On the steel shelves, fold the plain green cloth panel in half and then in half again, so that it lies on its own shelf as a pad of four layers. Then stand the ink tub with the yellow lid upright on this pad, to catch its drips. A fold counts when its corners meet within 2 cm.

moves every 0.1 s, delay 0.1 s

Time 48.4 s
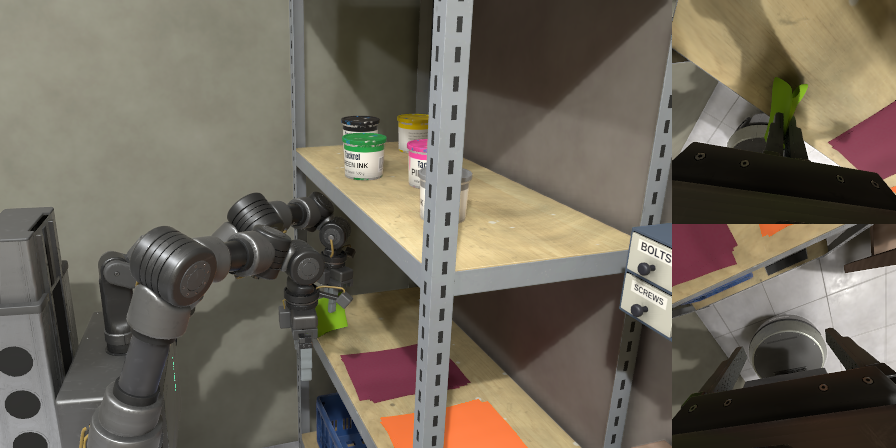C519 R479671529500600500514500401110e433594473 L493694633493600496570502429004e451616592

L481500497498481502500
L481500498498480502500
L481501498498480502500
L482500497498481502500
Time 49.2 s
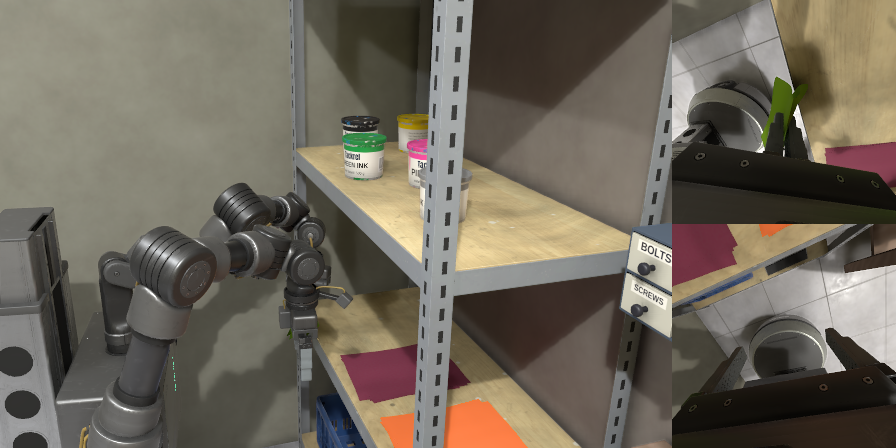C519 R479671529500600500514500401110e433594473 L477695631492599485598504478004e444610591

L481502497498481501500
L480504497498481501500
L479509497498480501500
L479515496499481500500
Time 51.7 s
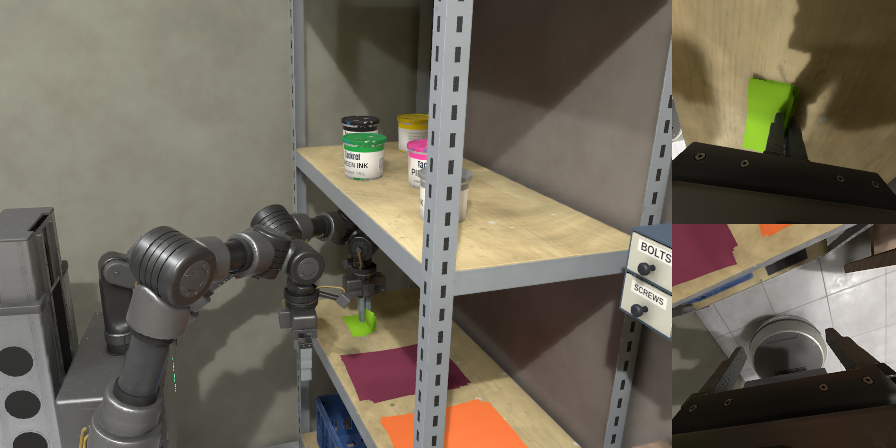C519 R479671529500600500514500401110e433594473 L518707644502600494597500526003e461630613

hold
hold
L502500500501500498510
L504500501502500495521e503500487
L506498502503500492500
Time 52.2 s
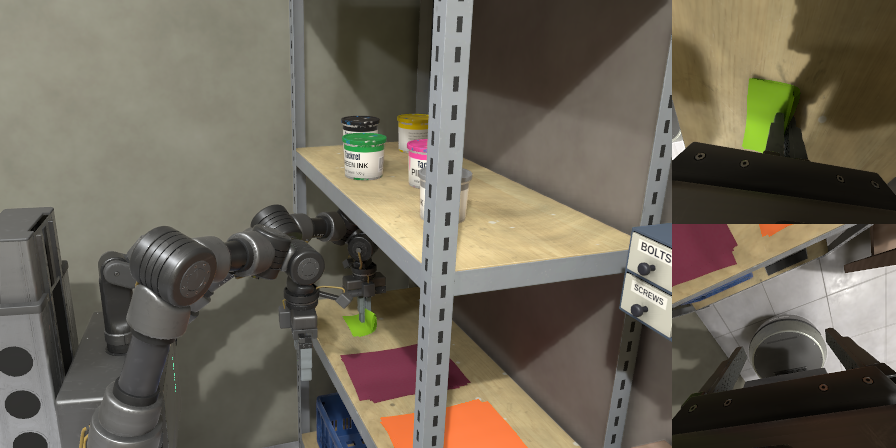C519 R479671529500600500514500401110e433594473 L518708644503600495597499526003e461630613

L508498502503500490531
L509498503
L509498503500500500512
L508498503499500503500
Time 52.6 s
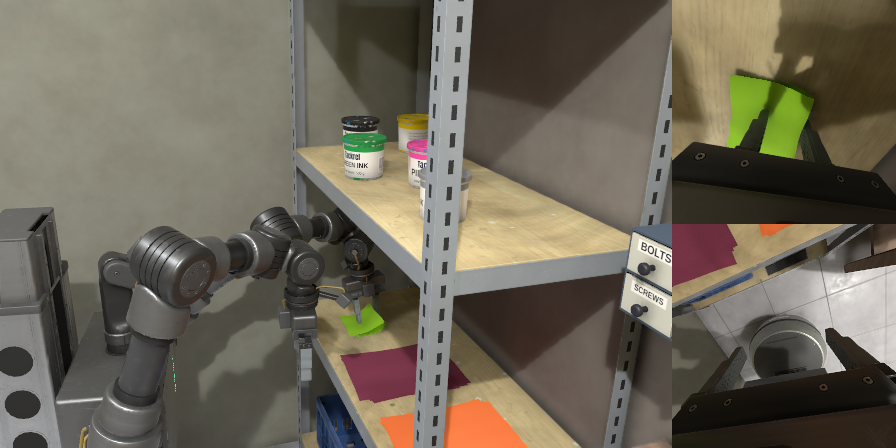C519 R479671529500600500514500401110e433594473 L521707645514599498596487526042e462629607

L507496502
L505491501501500498500
L504486501502500494500e498495490
L504484501503500489500e499493477
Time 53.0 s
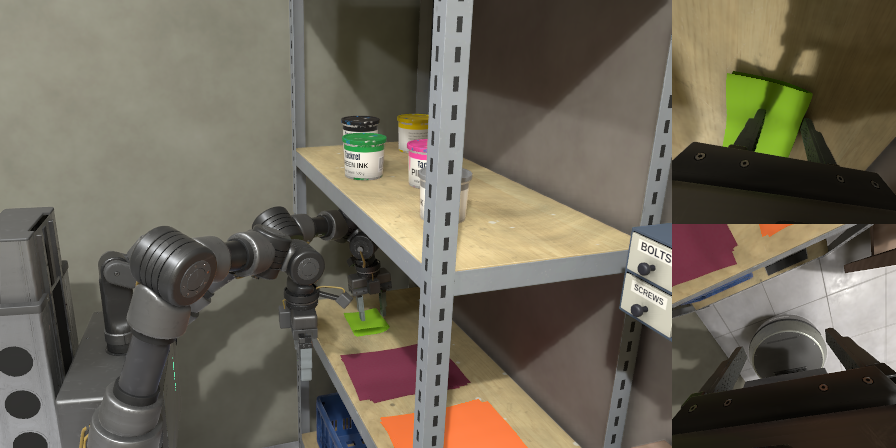C519 R479671529500600500514500401110e433594473 L524705646512599498596489526050e462630612

L505484501504500485500
L504481501505500484500
L502479501505500486500
L500479501504500488500
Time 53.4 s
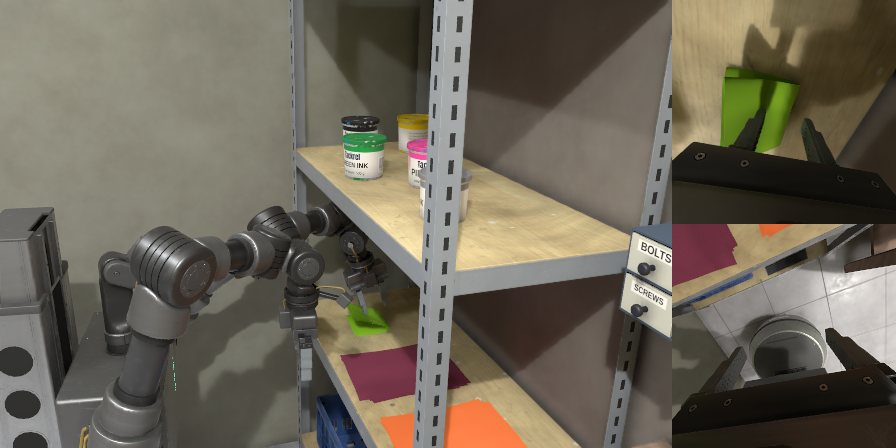C519 R479671529500600500514500401110e433594473 L526698646531595502592470525050e460626600

L500478500503500489500
L500478500503500490500
L503479501503500491500
L509485502502500494500
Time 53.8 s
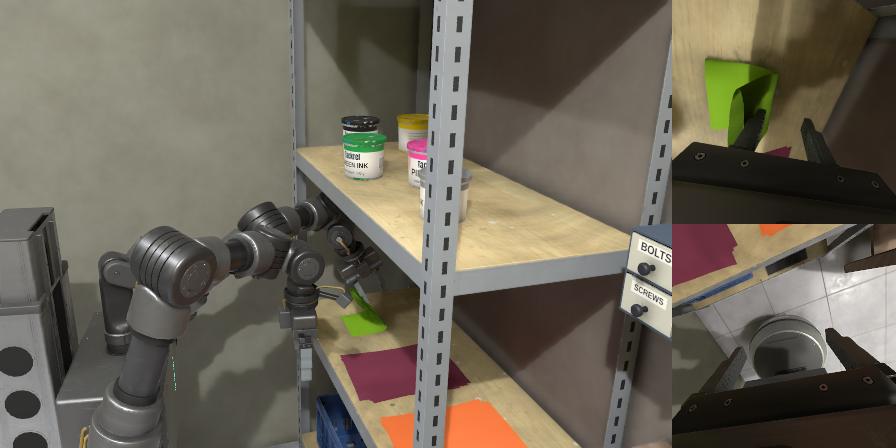C519 R479671529500600500514500401110e433594473 L526689646546588507585453523050e456621593

L516491505501500496500
L519497506
L520499506
L520498506
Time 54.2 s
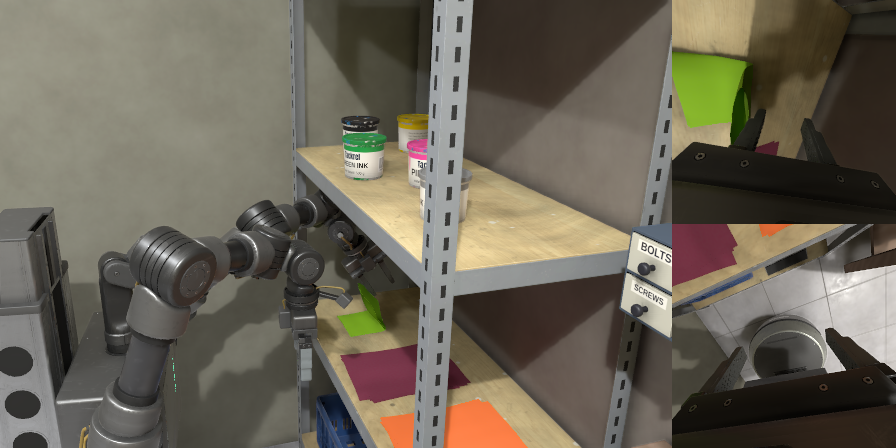C519 R479671529500600500514500401110e433594473 L532685648552585508582447522050e456621595

L520498506
L519499505
L517498505
L510499503
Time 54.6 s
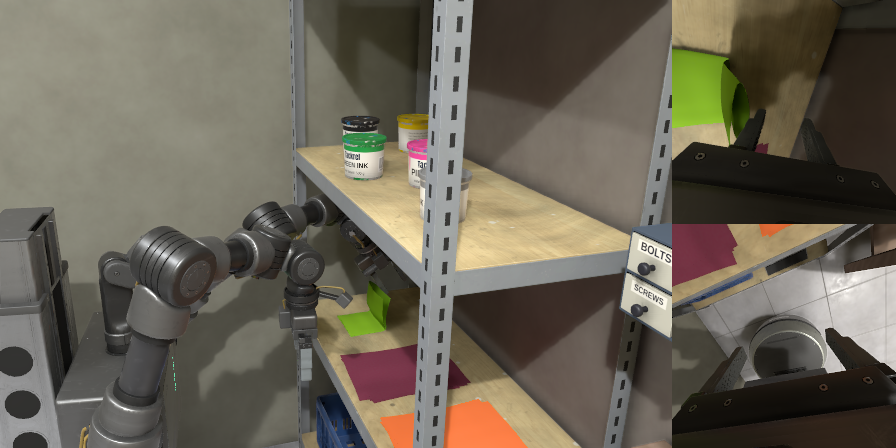C519 R479671529500600500514500401110e433594473 L540684650552585508582448522050e459624602

hold
L500499500
hold
hold
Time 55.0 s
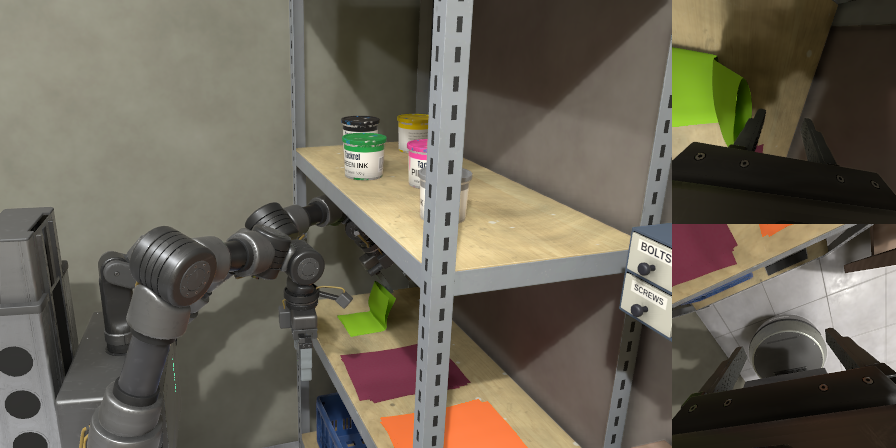C519 R479671529500600500514500401110e433594473 L543684651552585508582447522050e459626604

hold
L500496500500501497500
L500492500500501493500
L499487501500502488500
L499483500500504485500
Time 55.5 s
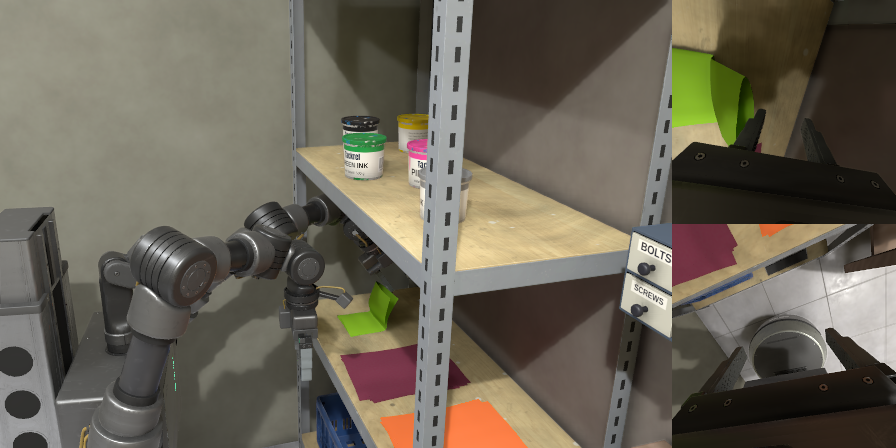C519 R479671529500600500514500401110e433594473 L543682651556582508580444521050e459624603

L497481499500505484500
L492482495501506484500
L479487485501505488500
L467493474501505493504
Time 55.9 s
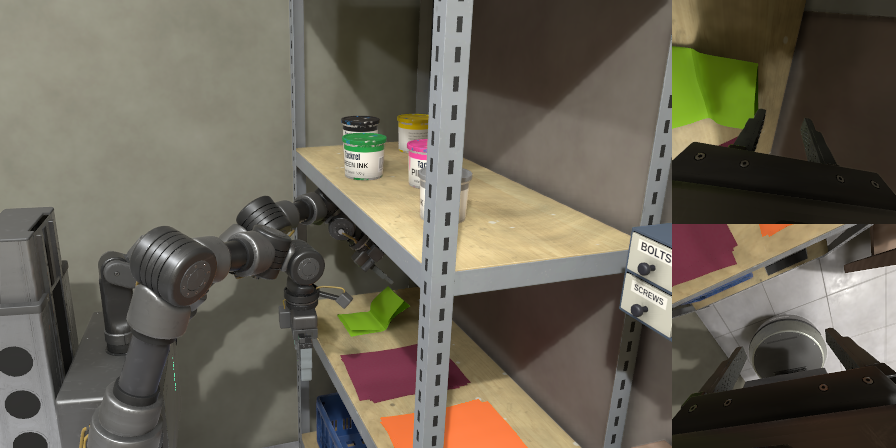C519 R479671529500600500514500401110e433594473 L541675650574567503566427516050e454619599

L460496467501505496500
L458498467501504498505e474479473
L458499467500504499500e463472481
L458499466500504499500e459472485
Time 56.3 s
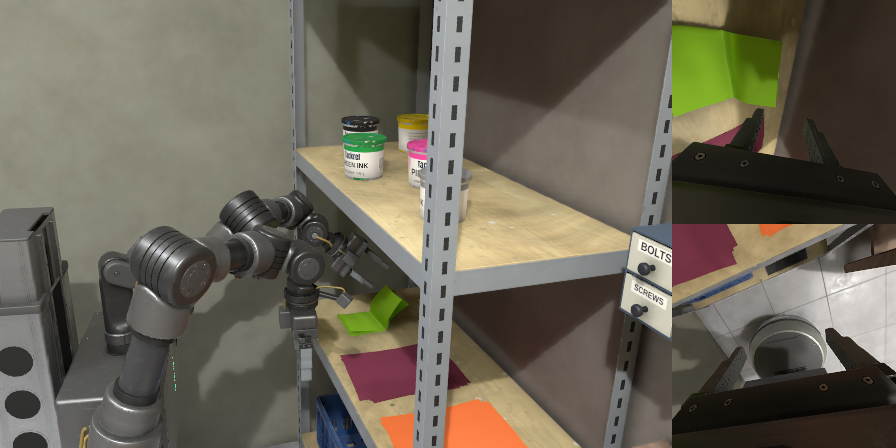C519 R479671529500600500514500401110e433594473 L526673639579561499561421511055e446612587

L458499465500505499500e457474486
L458499467501505500507e457477488
L457500470500505501500e460481489
L454502476500505502513e462484492
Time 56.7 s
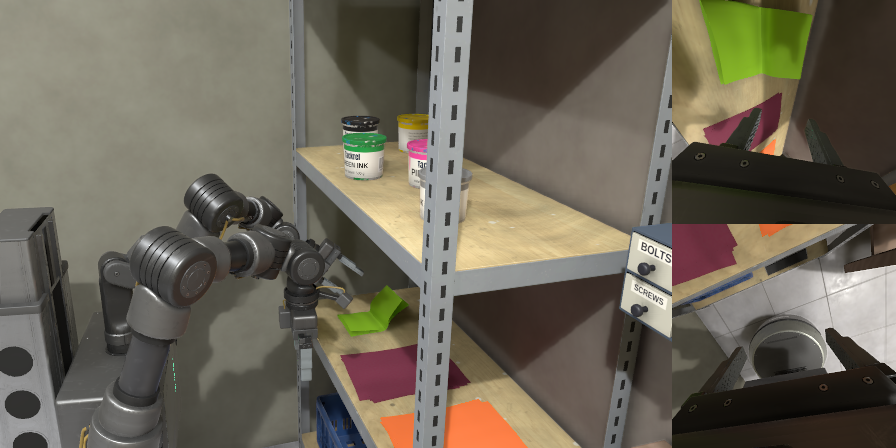C519 R479671529500600500514500401110e433594473 L508672625581559495559420507062e428601581

L452507492501506508500e476490499
L451511509502507513515e492496505
L454514521503508516500e500498513
L456516526503508517514e507500516
